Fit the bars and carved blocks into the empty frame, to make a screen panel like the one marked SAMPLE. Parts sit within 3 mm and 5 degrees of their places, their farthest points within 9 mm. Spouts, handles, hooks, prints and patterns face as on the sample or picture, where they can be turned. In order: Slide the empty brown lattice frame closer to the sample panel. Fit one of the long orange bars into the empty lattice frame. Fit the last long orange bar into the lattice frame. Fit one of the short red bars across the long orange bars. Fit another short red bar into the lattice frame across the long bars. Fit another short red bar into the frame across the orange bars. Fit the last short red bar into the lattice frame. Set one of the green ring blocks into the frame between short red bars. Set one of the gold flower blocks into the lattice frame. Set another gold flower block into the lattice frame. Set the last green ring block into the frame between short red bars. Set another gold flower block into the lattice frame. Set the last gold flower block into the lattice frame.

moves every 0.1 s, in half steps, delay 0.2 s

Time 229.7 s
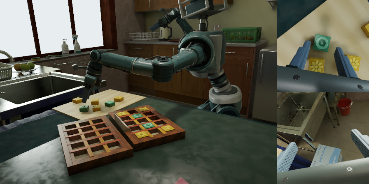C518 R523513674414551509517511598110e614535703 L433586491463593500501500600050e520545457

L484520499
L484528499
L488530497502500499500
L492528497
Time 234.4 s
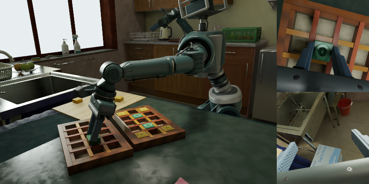C518 R523513674414551509517511598110e614535703 L457588405466593485459500591036e545536443

L500516500
L500518500
L500522500
L500524500
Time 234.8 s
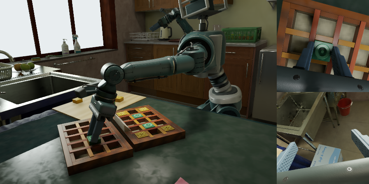C518 R523513674414551509517511598110e614535703 L457589405465593485459500591036e545536443

L500524500
hold
hold
L500512500500500496510
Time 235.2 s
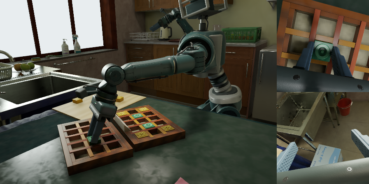C518 R523513674414551509517511598110e614535703 L457589405464592485459500591036e546536443

L500502500500500496506
L500490500
L501478502
L497482499
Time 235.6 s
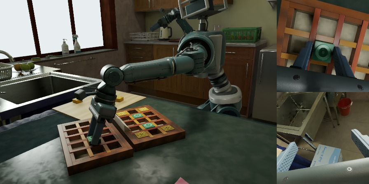C518 R523513673414551509517511598110e614535703 L457590405466593484459500591042e545536443

L495488498502500499500
hold
hold
L499500498
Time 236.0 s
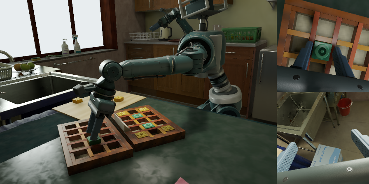C518 R523513674414551509517511598110e614535703 L457586405466593485459500591042e544537444

L499500498500500500474
hold
hold
hold
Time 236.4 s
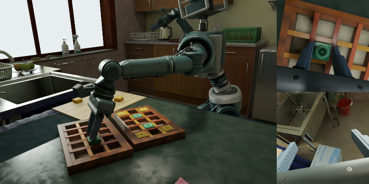C518 R523513674414551509517511598110e614535703 L457586405467593485459500591032e544537444

hold
hold
L500504500
L500510500
L501514502
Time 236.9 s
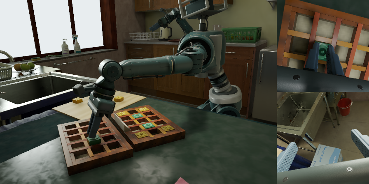C518 R523513674414551509517511598110e614535704 L457586405466593485459500591016e544537444

L501514502
L502520504
L502526504
L502532504
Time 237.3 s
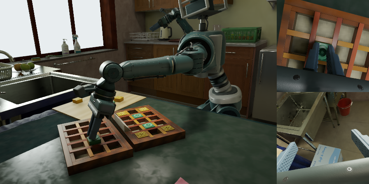C518 R523513674414551509517511598110e614535703 L457587404466593485459500591016e544537444

L499536503
L499538503
L500534504
L503532505
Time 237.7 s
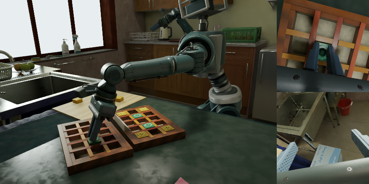C518 R523513674414551509517511598110e614535703 L457589405465592485459500591016e545536443

hold
L503530505
hold
hold
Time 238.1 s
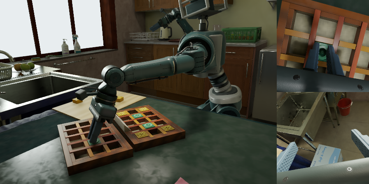C518 R523513674414551509517511598110e614535703 L457590405464592484459500591016e545536443

L503512505
L503492507
L502460517
L498434532502502499534
L492448562500506500500e513498494
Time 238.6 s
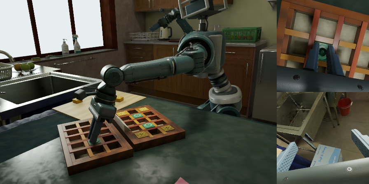C518 R523513673414551509517511598110e614535704 L457589405466593485459500591016e545536443

L486478591499510498500
L484496605501512497500
L485502607502512499500
L486502609502510499500
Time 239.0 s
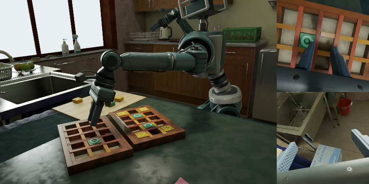C518 R523513674414551509517511598110e614535704 L455580421466593486464501593041e548535443

L486502609500510500500
L484502610500512500500
L484502610502512499500
L485502607502512499500
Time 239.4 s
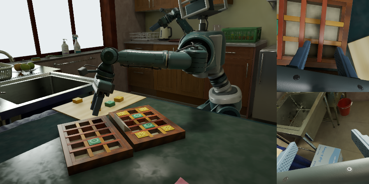C518 R523513674414551509517511598110e614535704 L453580445465593489472501596050e546536443

L485502607501510497500
L485502607501510497500
L485502607502512499500
L486508600500510500500
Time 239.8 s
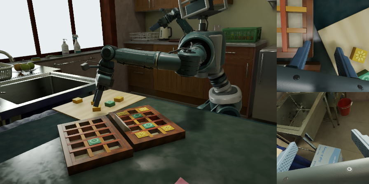C518 R523513674414551509517511598110e614535704 L450580465466594492479500598050e540538445

L489516588500508500500e457514521
L492526557502506499500e473502513
L495528527e490504507
L498520510500502500500
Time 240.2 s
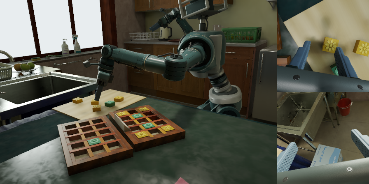C518 R523513674414551509517511598110e614535703 L448583489466594495487500599050e529542451

hold
hold
hold
L495508498
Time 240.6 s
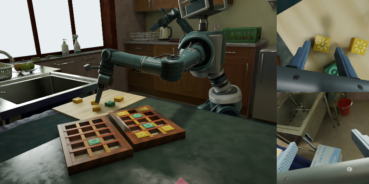C518 R523513674414551509517511598110e614535703 L447586491466594496488500599050e528543451

L490518498
L488526499
L488528499
L493526499
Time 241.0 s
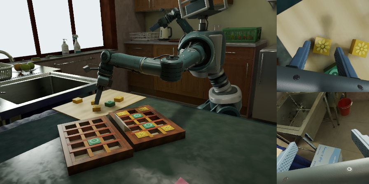C518 R523513674414551509517511598110e614535703 L446589490466594496488500599050e528544451

L497522499501500502500
hold
L500502500
hold
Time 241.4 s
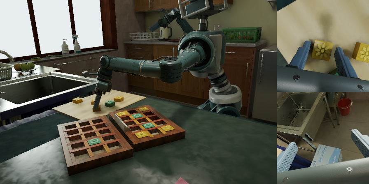C518 R523513674414551509517511598110e614535703 L445594490465594496488500599050e527545452

L500500500500500500460
L500500500500500500460
L500500500500500500460
L500500500500500500463
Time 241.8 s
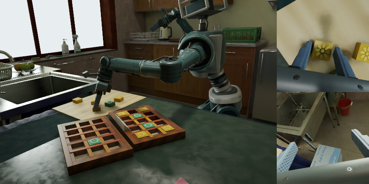C518 R523513674414551509517511598110e614535703 L445594490465594496488500599037e527545452

hold
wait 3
L500482500
L500460500
L500438500
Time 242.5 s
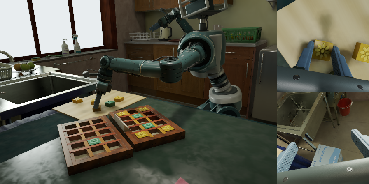C518 R523513674414551509517511598110e614535703 L445594490465594496488500599036e527545452

L504426494
L511432468500498500500
L521448439500494500500
L528472415500492500500
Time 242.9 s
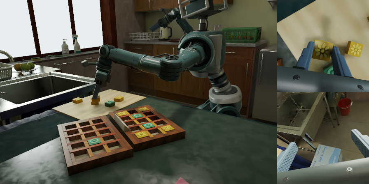C518 R523513674414551509517511598110e614535703 L445580489465594496488500599036e527543452

L533492404500490500500
L535500398500490500500
L534500397499490498500
L534500397499490498500
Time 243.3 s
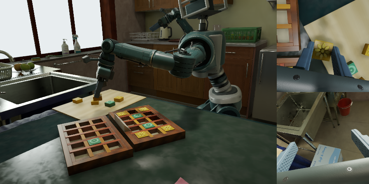C518 R523513674414551509517511598110e614535703 L451575470465594494482500598036e537539446

L535502398500490500500e553486485
L537500398498490501500e550490489
L535500398500490500500
L535500398500490500500
